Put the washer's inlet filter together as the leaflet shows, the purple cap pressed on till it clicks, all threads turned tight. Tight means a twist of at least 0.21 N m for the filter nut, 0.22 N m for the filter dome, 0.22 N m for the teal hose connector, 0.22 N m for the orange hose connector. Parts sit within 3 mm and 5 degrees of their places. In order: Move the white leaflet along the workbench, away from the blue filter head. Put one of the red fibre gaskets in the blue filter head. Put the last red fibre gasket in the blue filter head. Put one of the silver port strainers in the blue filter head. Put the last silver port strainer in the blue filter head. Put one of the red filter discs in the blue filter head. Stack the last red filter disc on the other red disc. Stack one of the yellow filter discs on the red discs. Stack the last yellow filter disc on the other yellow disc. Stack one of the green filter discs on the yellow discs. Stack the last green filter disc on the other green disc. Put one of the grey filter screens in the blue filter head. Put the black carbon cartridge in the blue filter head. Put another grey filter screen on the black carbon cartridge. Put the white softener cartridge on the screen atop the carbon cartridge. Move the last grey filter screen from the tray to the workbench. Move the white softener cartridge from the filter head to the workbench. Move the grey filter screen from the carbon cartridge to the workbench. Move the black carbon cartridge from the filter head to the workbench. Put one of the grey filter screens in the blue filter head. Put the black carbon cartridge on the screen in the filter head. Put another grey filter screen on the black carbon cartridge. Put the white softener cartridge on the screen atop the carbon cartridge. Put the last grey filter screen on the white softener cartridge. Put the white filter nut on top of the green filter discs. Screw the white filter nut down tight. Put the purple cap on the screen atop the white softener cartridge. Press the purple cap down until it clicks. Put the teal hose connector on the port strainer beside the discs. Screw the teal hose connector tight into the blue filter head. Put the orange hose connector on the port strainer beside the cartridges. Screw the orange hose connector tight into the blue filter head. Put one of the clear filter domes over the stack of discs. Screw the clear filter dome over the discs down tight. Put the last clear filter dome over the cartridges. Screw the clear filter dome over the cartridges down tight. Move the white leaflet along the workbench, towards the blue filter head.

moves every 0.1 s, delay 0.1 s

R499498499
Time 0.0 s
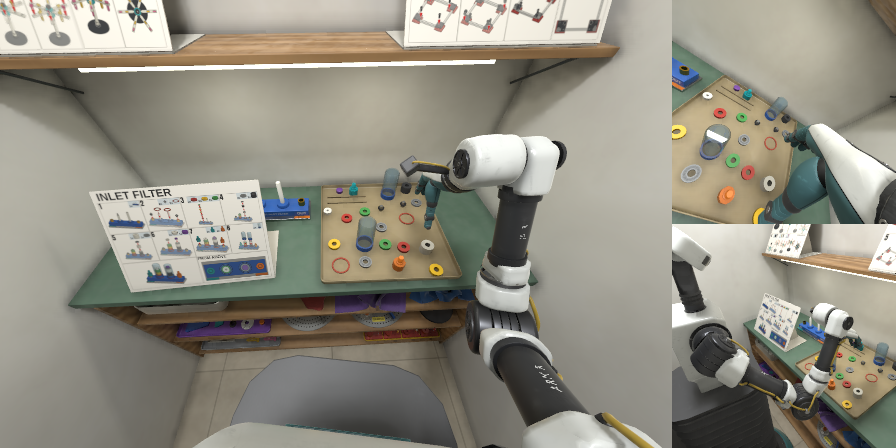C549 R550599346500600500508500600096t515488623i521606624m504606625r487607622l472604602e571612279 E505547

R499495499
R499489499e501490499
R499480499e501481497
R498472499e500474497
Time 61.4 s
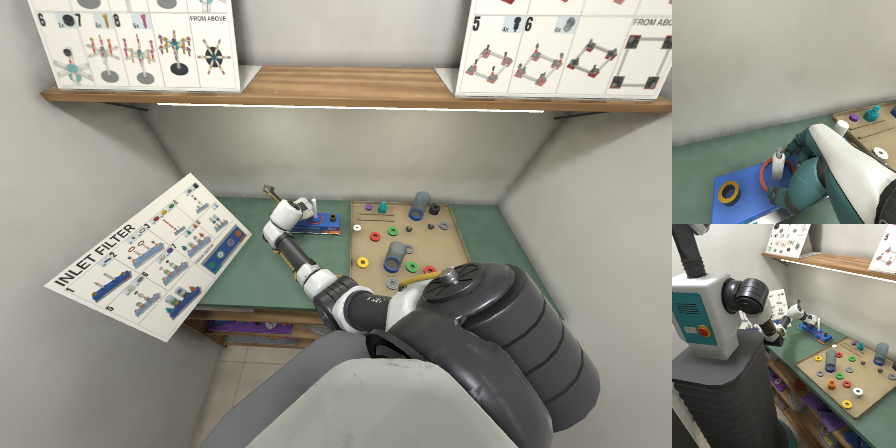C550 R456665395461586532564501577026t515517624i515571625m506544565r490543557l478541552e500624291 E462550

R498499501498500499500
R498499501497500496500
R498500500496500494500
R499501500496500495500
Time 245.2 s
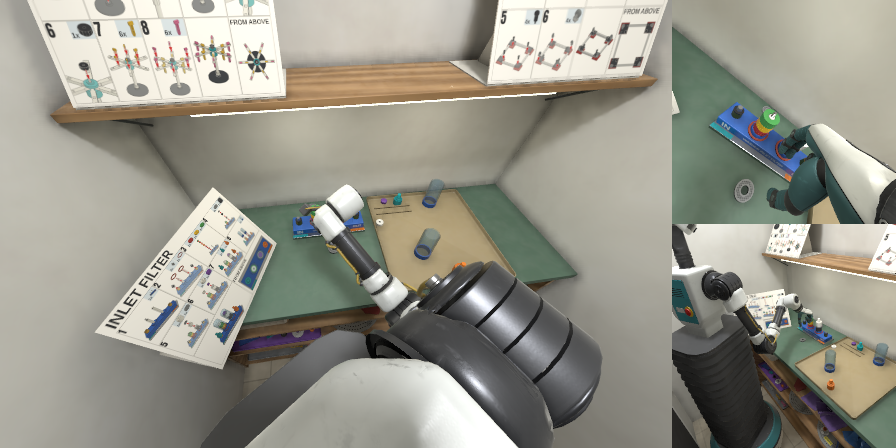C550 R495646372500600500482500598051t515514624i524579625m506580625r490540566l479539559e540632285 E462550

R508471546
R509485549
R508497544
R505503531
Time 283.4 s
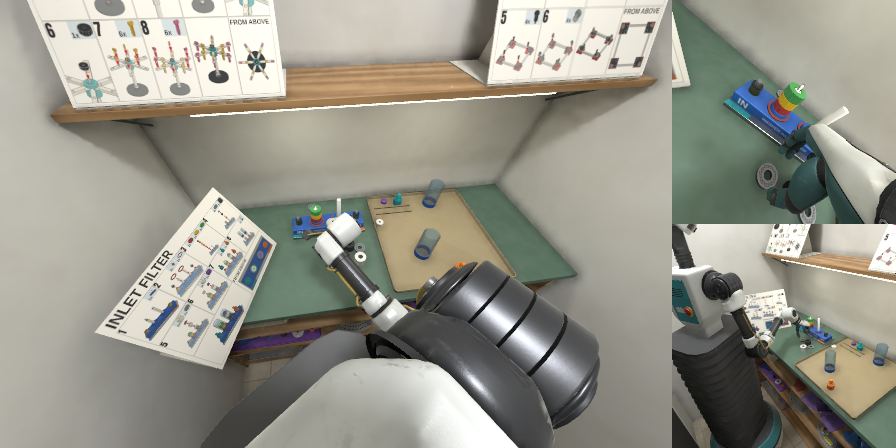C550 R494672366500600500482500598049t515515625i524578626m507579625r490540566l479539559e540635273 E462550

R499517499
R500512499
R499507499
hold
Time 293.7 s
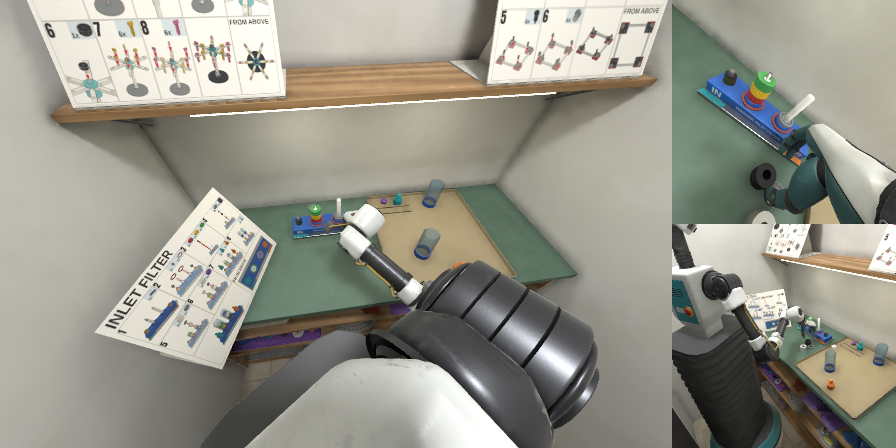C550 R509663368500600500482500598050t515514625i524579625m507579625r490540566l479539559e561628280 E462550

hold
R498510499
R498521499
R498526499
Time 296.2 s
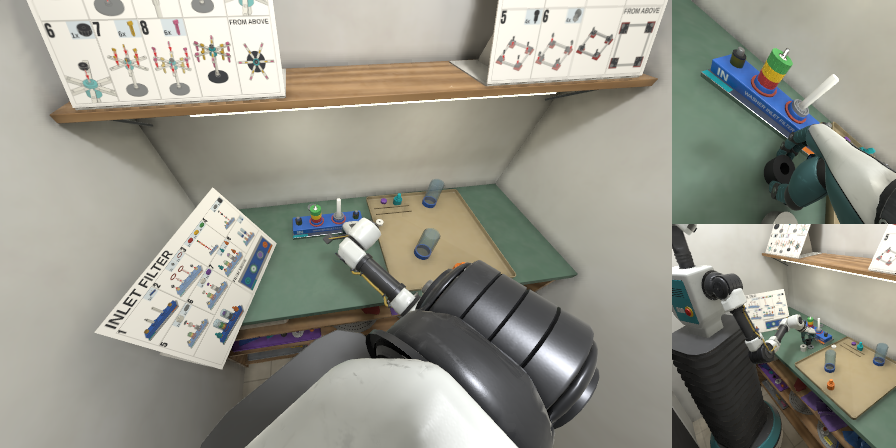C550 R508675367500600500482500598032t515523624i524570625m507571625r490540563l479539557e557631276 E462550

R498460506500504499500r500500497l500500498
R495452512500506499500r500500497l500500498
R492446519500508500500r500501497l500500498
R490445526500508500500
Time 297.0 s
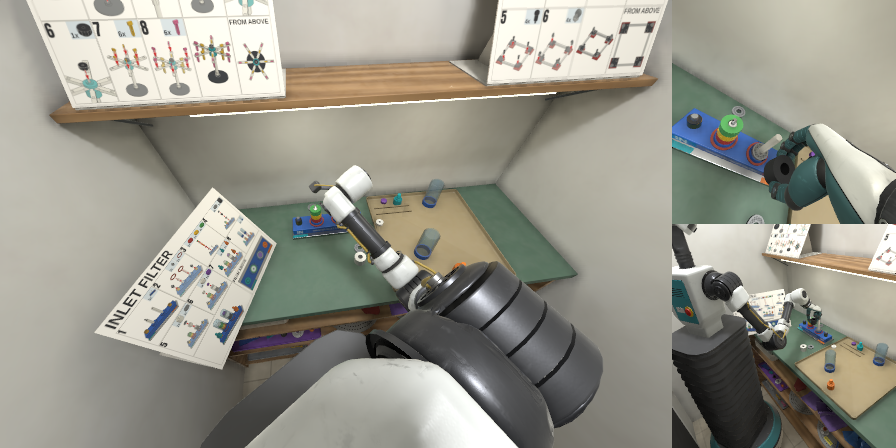C550 R502638385500600500502500600032t515523624i524570625m507571625r491541557l479541552e542625300 E462550

R487488534500513499500
R491501524500511499500
R495503511r500502499
hold
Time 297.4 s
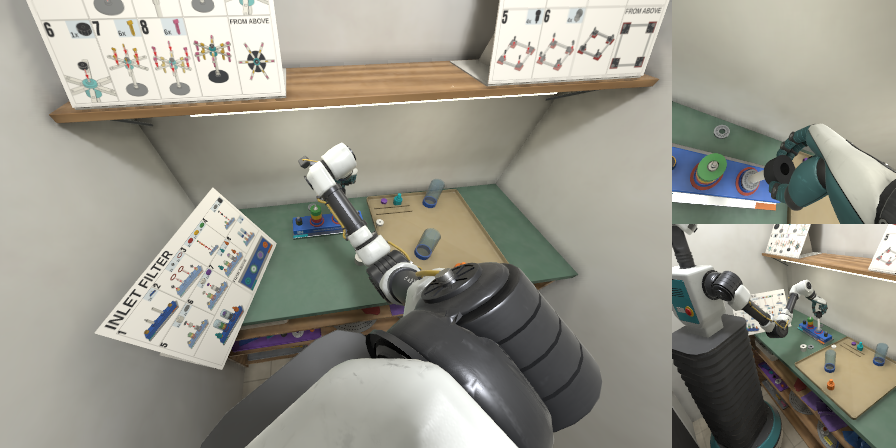C550 R499636395501600499515501599032t515523624i524570625m507571625r490542556l478541551e530622307 E462550

hold
hold
hold
hold
R499500498
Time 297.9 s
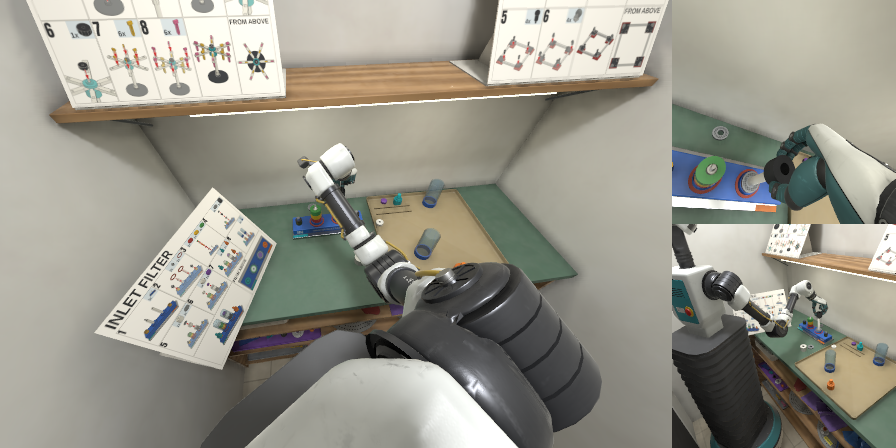C550 R499636396501600500516500599032t515523624i524570625m507571625r490543556l478541551e528622307 E462550

R499503497
R499505497
R499506497
R499509498
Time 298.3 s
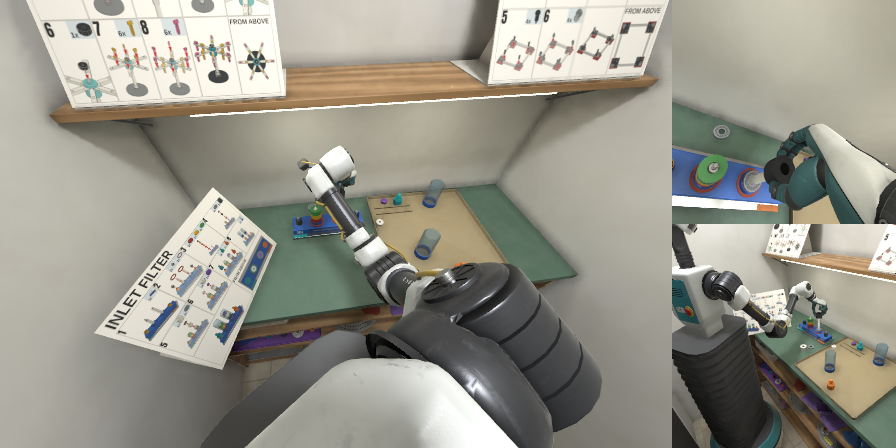C550 R499638395501600500516500599032t515523624i524570625m507571625r490543556l478541551e528622306 E462550

R500514498
R500520499
R500525499
R500529498
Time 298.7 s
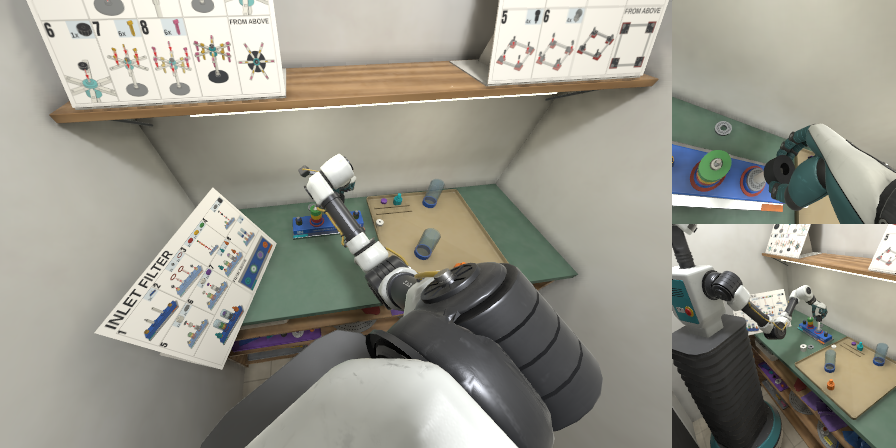C550 R499646395501600500516500599032t515523624i524570625m507571625r490543556l478541551e529624303 E462550

R500529498
R500525499
R499520499
R499515498
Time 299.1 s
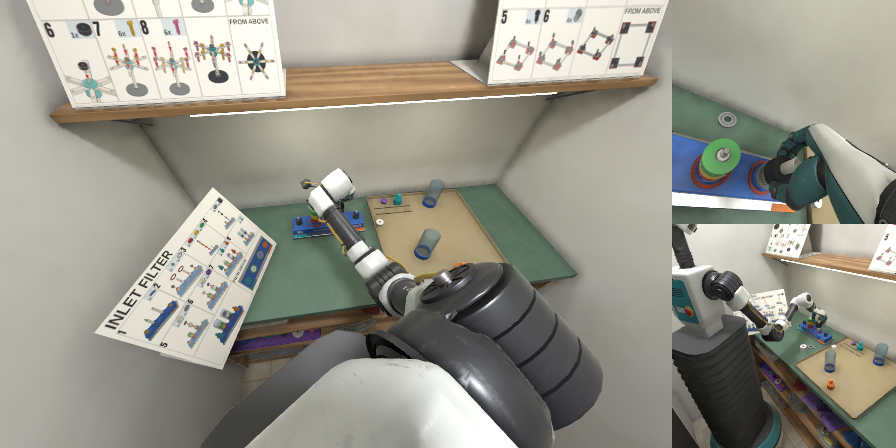C550 R499656395501600499516500599032t515523624i524570625m507571625r490543556l478541551e529625301 E462550

R500511498
R500505499
hold
hold
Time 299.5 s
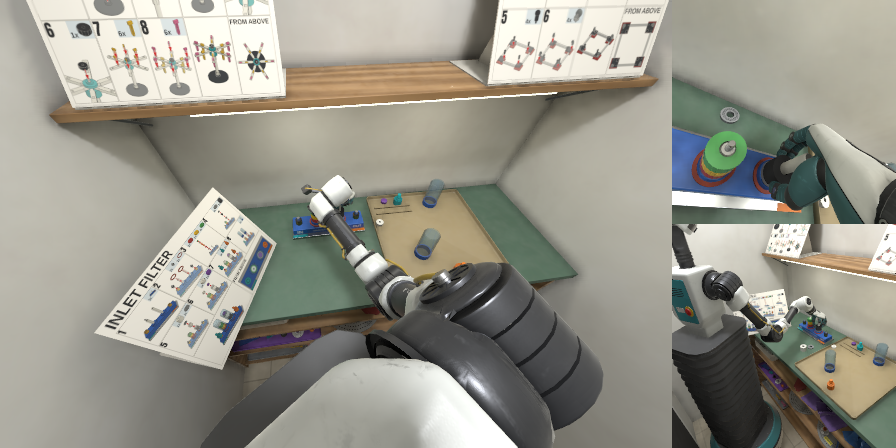C550 R499660395501600500516500599032t515523624i524570625m507571625r490543556l478541551e529626299 E462550

hold
hold
hold
R500497499
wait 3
Rt500506499i500497500m500497499
Rt500501500i500499500m500499500
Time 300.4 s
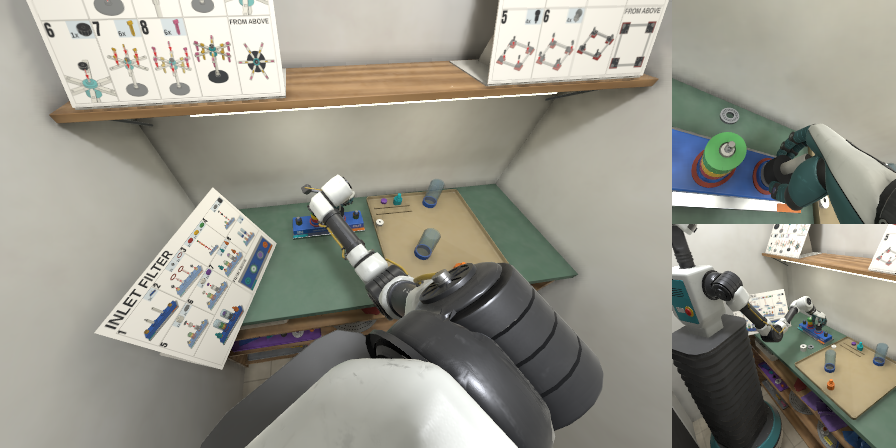C550 R499660395501600500516500599032t515523624i524570625m507571625r490543556l478541551e529626300 E462550

Rt500498500i500502500m500502500
Rt500496500i500504500m500504500
Rt500492500i500509500m500508500r500499502l500499501
Ri500507500r500496503l501497503
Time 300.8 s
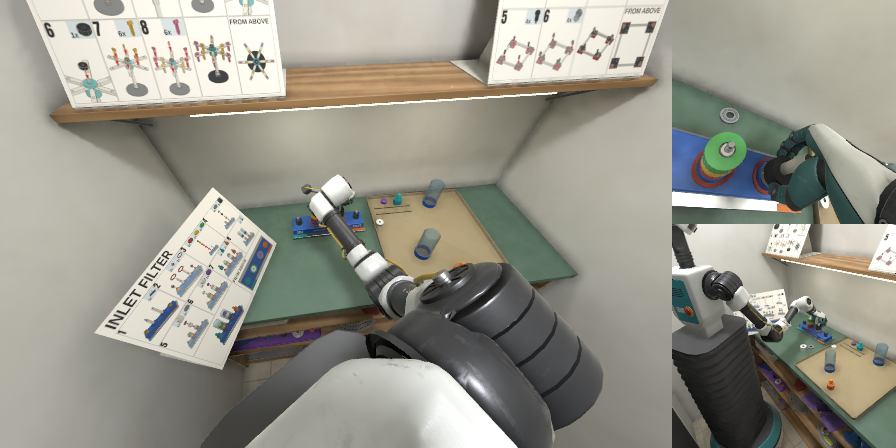C550 R499660395501600500516500599039t515519625i524573625m507574625r490543556l478541551e529626300 E462550

Rt500496500r500499505l501498505
Rr500499504
R500489499r500500506l500500502
R500473499l500501503
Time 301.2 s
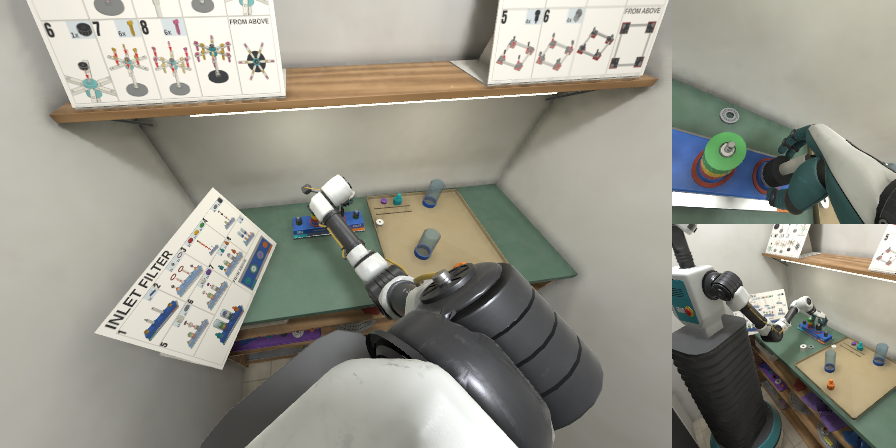C550 R499660395501600500516500599050t515514625i524579625m507579625r490541561l479539555e529626300 E462550

R500456499500501500500t500501500r500500504
R499446498500502500500r500500502l500500502
R503449493500506500500l500500501
R509460485500513500500
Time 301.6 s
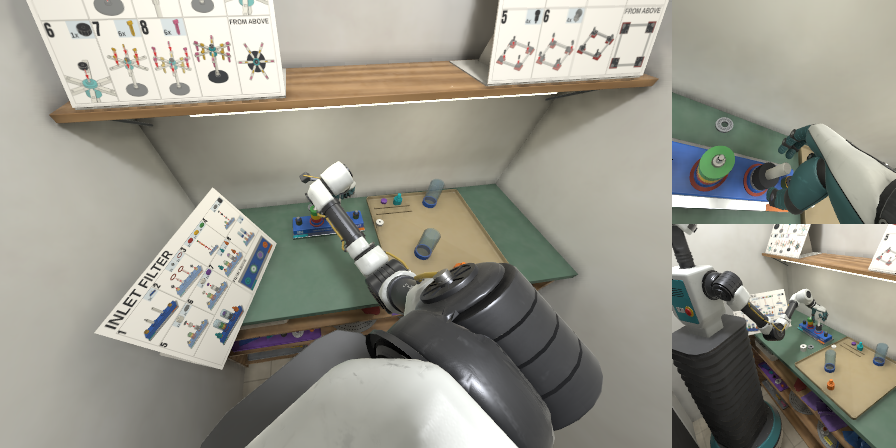C550 R499646395501600500517500599050t515515625i524579625m507579625r490540566l478540558e529624303 E462550

R516482475500519500500l501500501
R522505467500521500500
R525525462499521500500
R526536462499520500500
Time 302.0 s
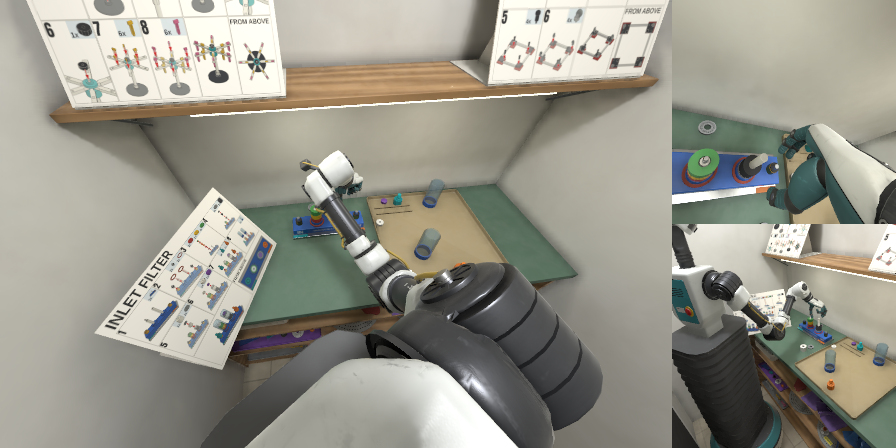C550 R506639386500600500541500591050t515515625i524579625m507579625r490540566l479539559e533627298 E462550

R525542463500519500500
R523544465500519500500
R520542470500519500500
R515539476500519499500
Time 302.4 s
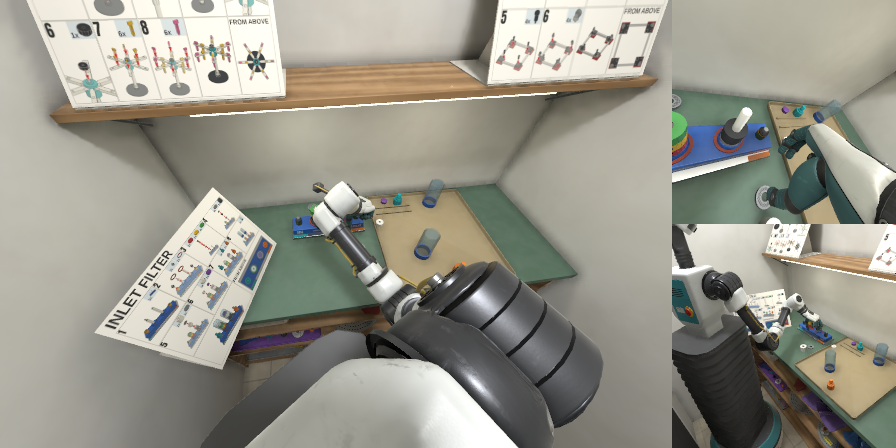C550 R515656372499600500564500577050t515515625i524579625m507579625r490540566l479539559e539632285 E462550

R510528485500515499500
R504515492
R501503498
R499500499499500500500
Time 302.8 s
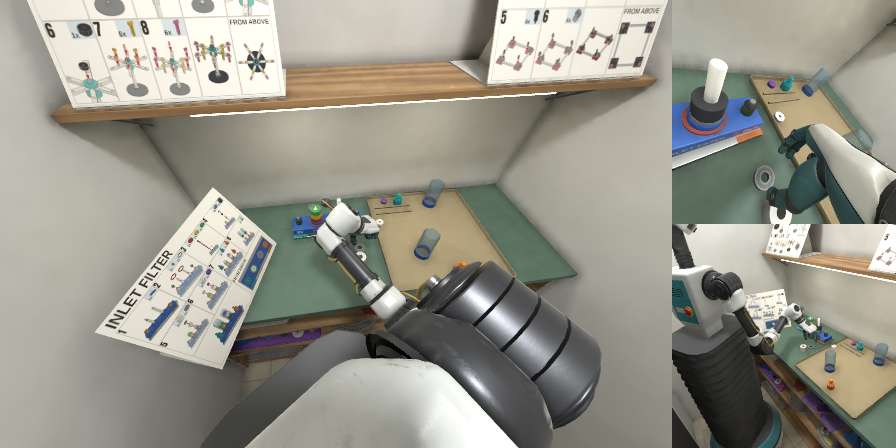C550 R519666367500600501576500565050t515515625i524579625m507579625r490540566l479539559e539633281 E462550

hold
hold
hold
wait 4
R499510500
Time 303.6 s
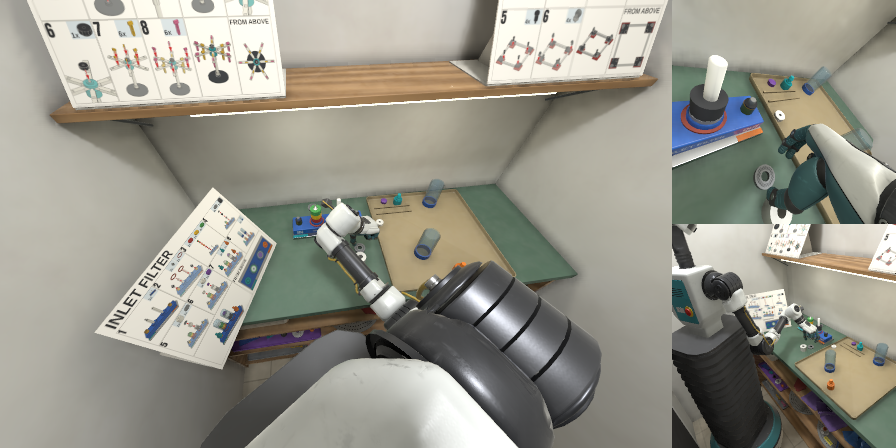C550 R519666367500600500576500565050t515515625i524579625m507579625r490540566l479539559e539633281 E462550

R499521500
R500526499
R500522499
R499518498
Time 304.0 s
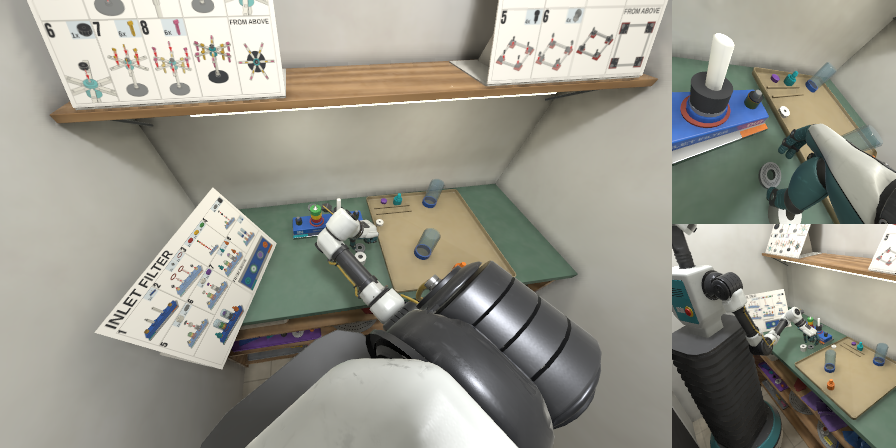C550 R519672367500600499576500566050t515515625i524579625m507579625r490540566l479539559e538634280 E462550

R499513499
R499507499
hold
R500500499
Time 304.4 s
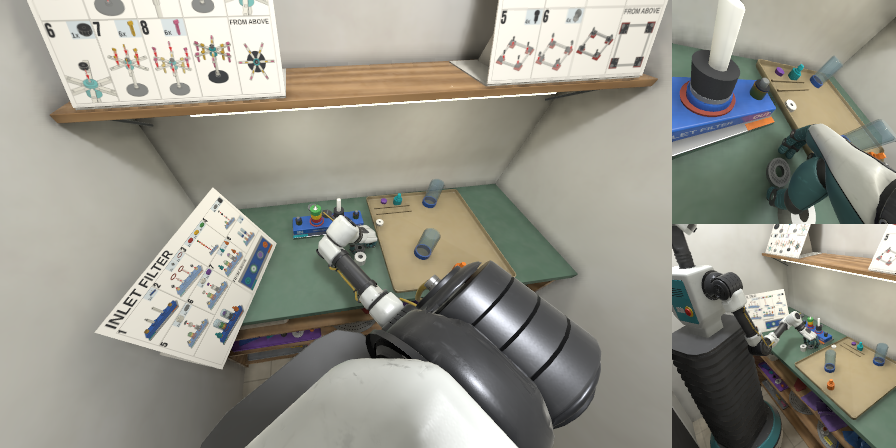C550 R519679367500600500576500565050t515515625i524579625m507579625r490540566l479539559e538634279 E462550

Rm499499500
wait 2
Rt500505500i500495500m500495500
hold
Ri500495500m500495500
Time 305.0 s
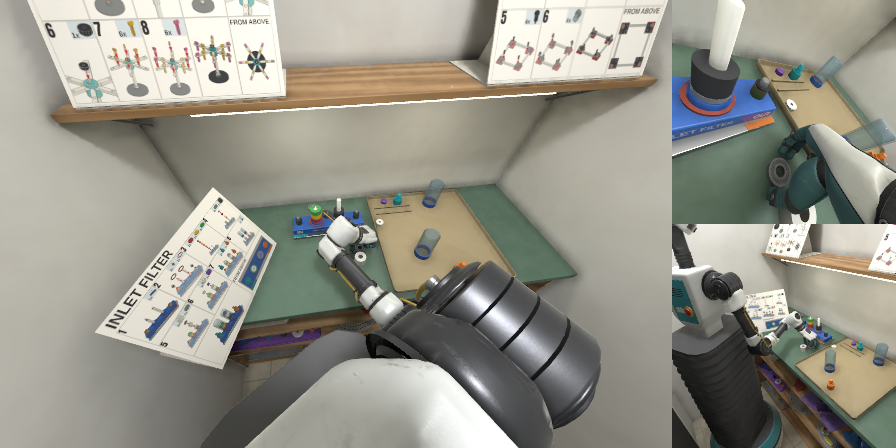C550 R519679367500600500576500566048t515515625i524578625m506578625r490540566l479539559e538634279 E462550

Rt500505500i500495500m500495500
Ri500495500m500495500
Rt500506499
Rt500506499
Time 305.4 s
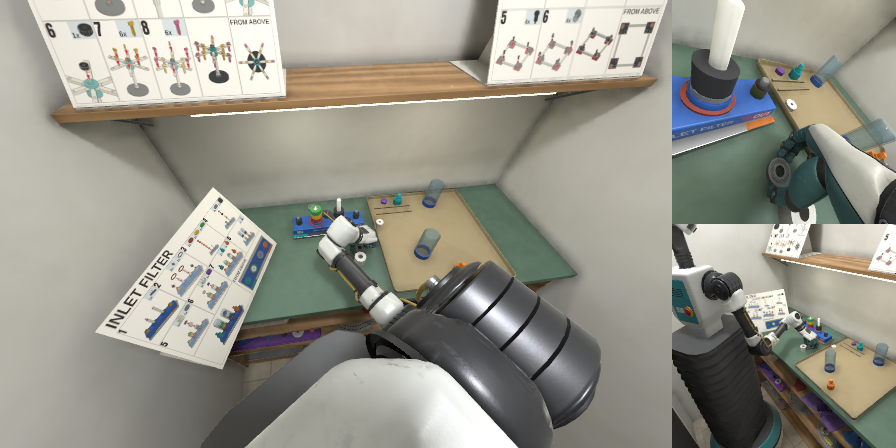C550 R519679367500600500576501566037t515518625i524570625m506570625r490540566l479539559e538634279 E462550

hold
Ri499498499m500498499r500500497l500500498
Rt500505499m500497499
Ri500498500r500500497l500500497
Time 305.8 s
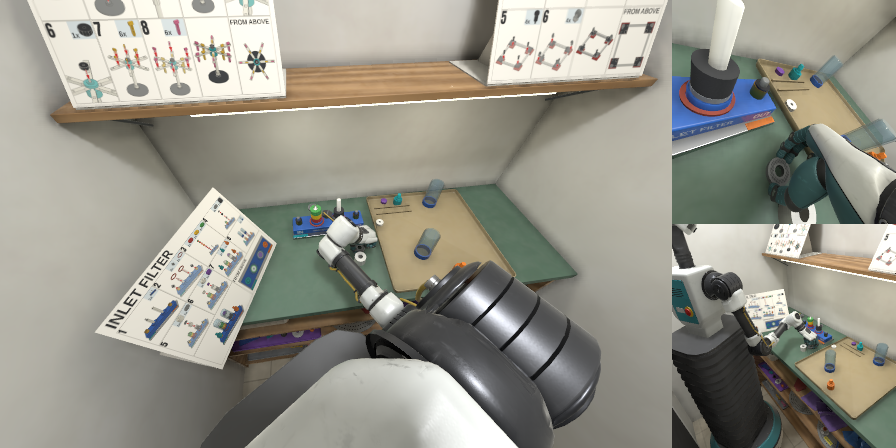C550 R519679367500600500576500566035t515520624i524569625m506570625r490540564l479540558e538634279 E462550

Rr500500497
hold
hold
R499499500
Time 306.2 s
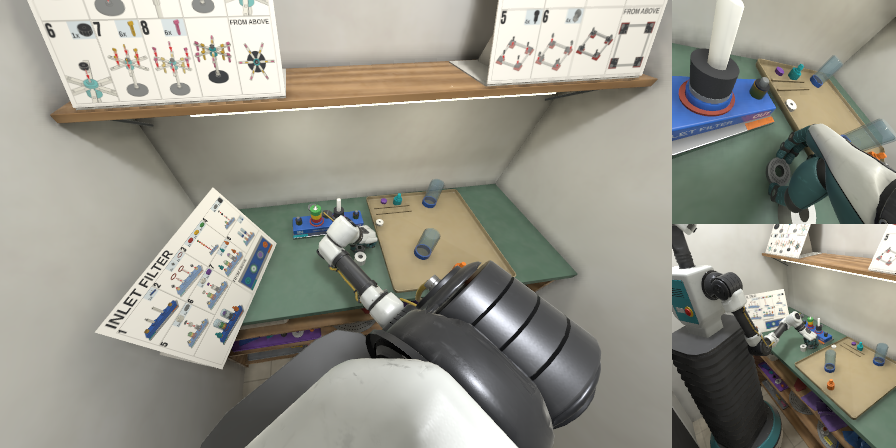C550 R519679367500600500576500565034t515520624i524569625m506569625r490540561l479539556e538634279 E462550

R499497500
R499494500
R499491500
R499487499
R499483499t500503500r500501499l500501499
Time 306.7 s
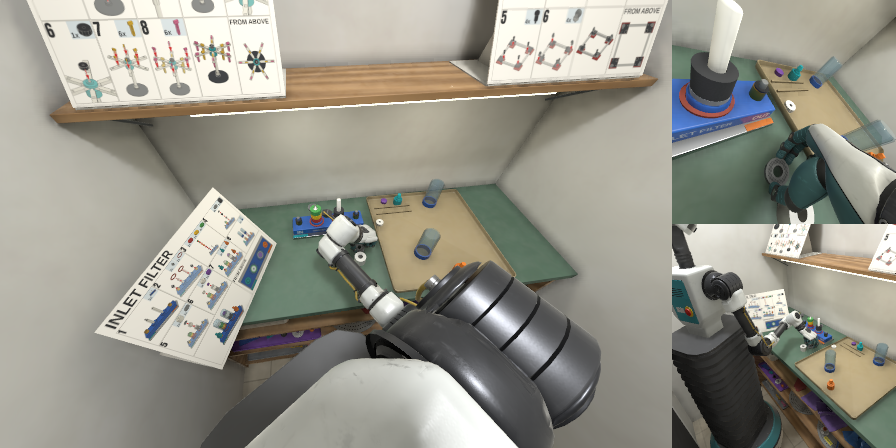C550 R519677367500600500576500566031t515523624i524569625m506568625r490540561l479539556e538634279 E462550

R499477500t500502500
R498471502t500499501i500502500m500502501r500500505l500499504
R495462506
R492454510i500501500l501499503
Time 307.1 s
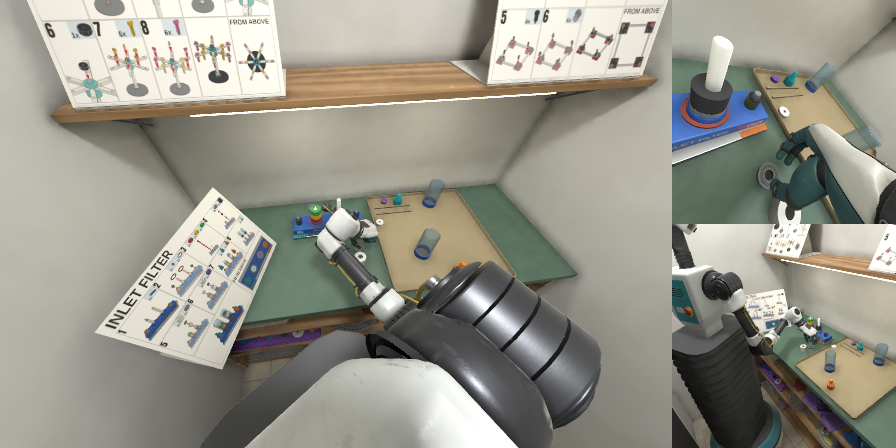C550 R519668368500600500576500566029t515525624i524569625m506568625r490540563l479539557e538633282 E462550

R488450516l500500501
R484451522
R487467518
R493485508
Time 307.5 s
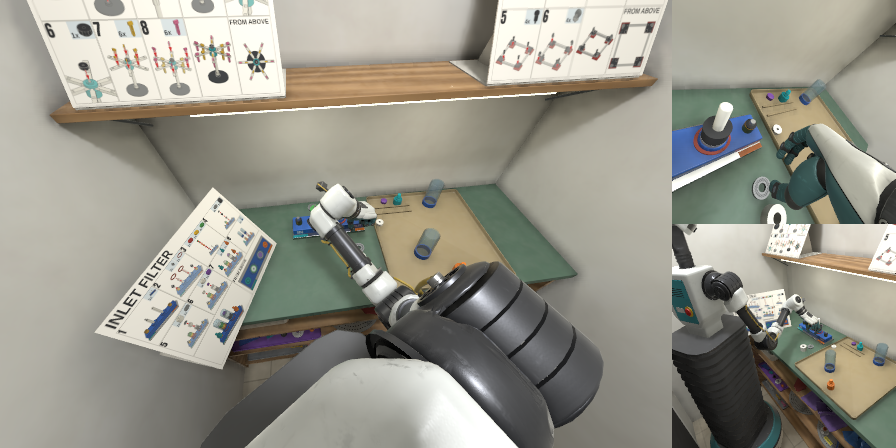C550 R514649374500600500576500565031t515524625i524569625m506569625r490540566l478539560e531629293 E462550

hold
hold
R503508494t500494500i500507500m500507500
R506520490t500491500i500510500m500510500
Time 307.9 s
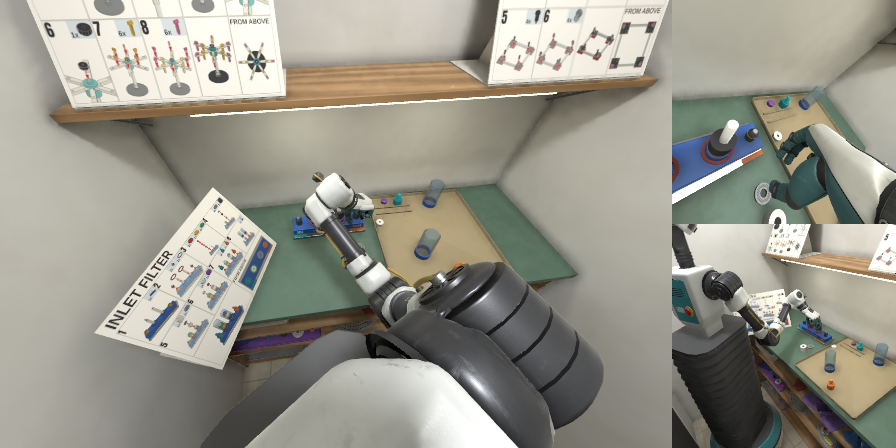C550 R513648375500600500576500565031t515524625i524569625m506569625r490540566l478539560e531630293 E462550

R509530486i500508500
R510533485
R510531486
R508525488501500500500
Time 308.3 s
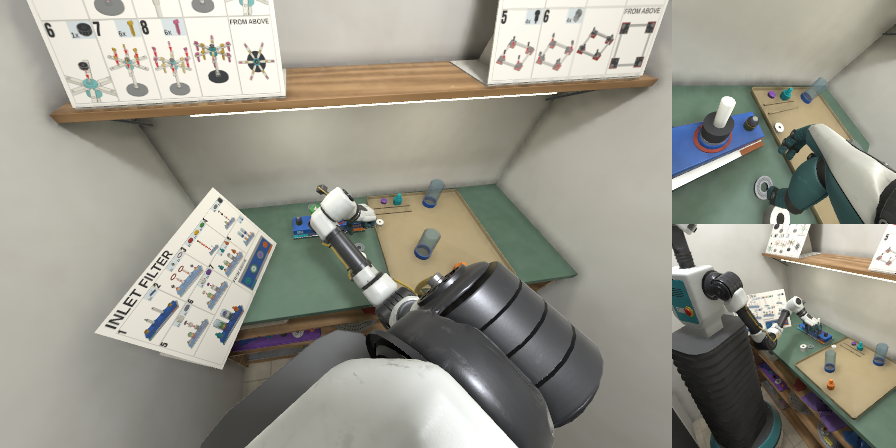C550 R517658371500600499576500566048t515515625i524578625m506579625r490540566l478539560e535632287 E462550

R504515492
R501506496
hold
hold
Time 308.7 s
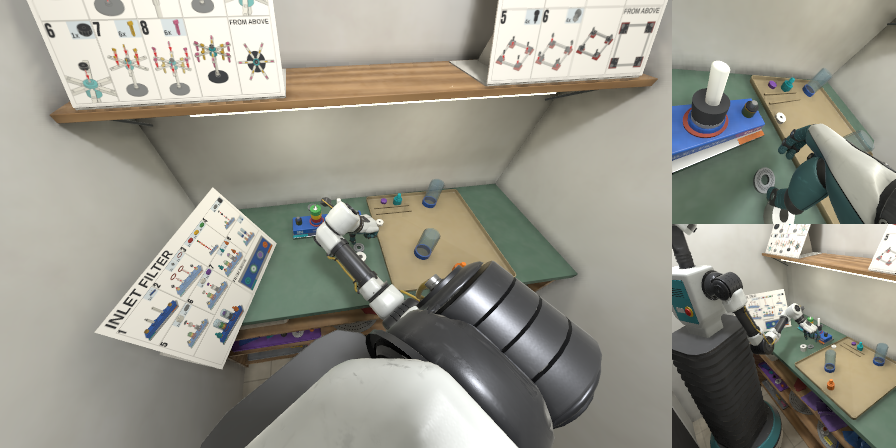C550 R519666368500600500576500566049t515515625i524579625m506579625r490540566l478539560e538633282 E462550

hold
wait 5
R499509497
R498520495
R499526495
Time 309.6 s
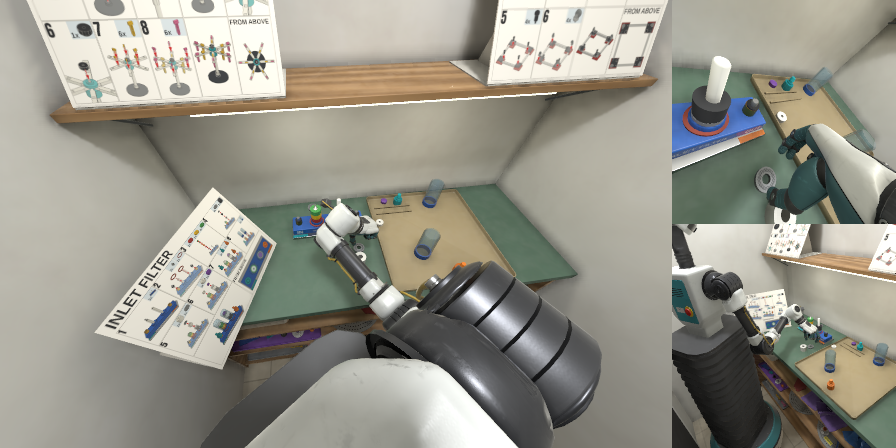C550 R519670367500600500576500566049t515515625i524579625m506579625r490540566l478539560e538634281 E462550

R499523497
R499518499
R499513499
R499507499
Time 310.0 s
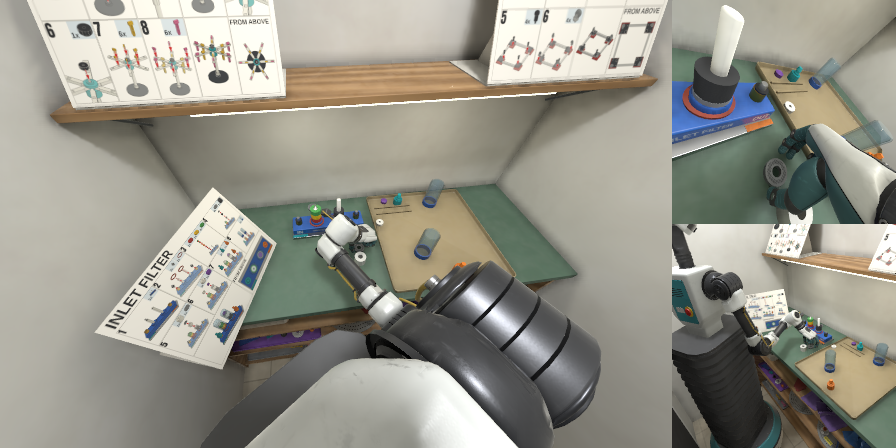C550 R518677367500600500576500566049t515515625i524579625m506579625r490540566l478539560e537634279 E462550

hold
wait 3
R500502500
R500503500
hold
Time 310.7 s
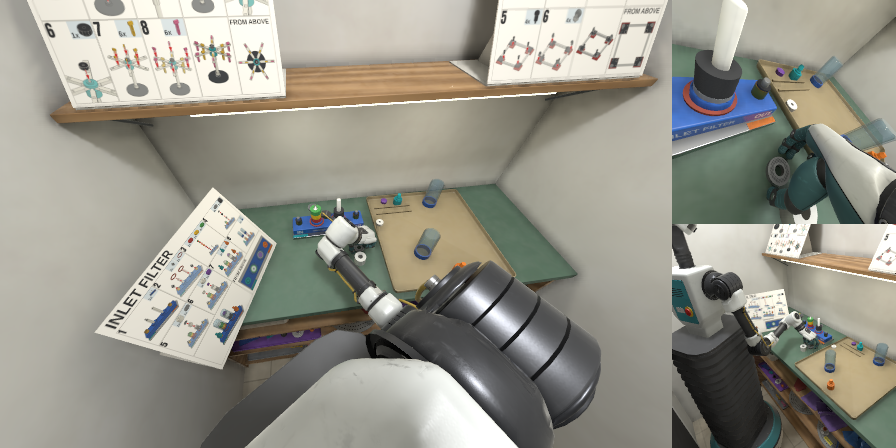C550 R519679367500600500576500566049t515515625i524579625m506579625r490540566l478539560e537634279 E462550

R499503499
Rm501500500
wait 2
Rt500505500i500495500m500496500
hold
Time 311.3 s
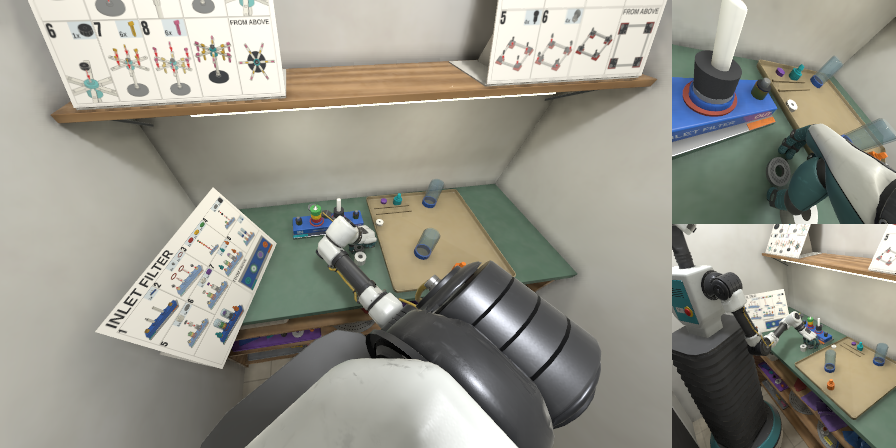C550 R518679367500600500576500566049t515514624i524578625m507578625r490540566l478539560e537634279 E462550

Rm500496500
Rt501505500i500495500m500496500
Rt501505500m500496500
Rt501506500i500495500m500496500
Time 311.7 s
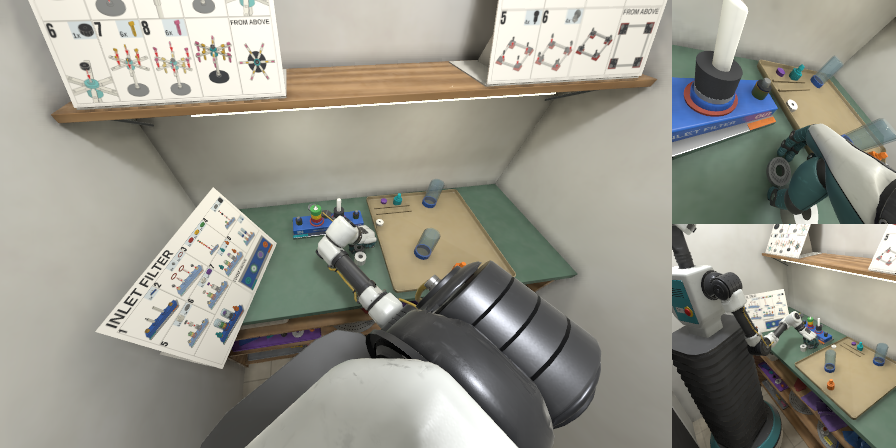C550 R518679367499600500575500566043t514515625i524574625m507573625r490540566l478539560e537634279 E462550

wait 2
Rt501507500
hold
Rt501507500
Rt501505499m500501500
Rt501508499i499498500m500498500r500500499l501500499
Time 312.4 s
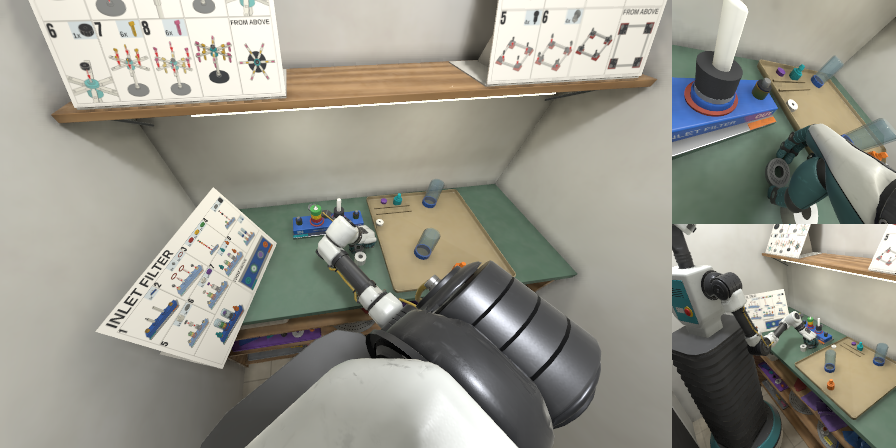C550 R518679367499600500575501566038t514517625i524570625m507570625r490540566l478539560e538634280 E462550

Rr500500497l501501498
Rl501500497
R500502498i500498500r500500497
Rl500500498
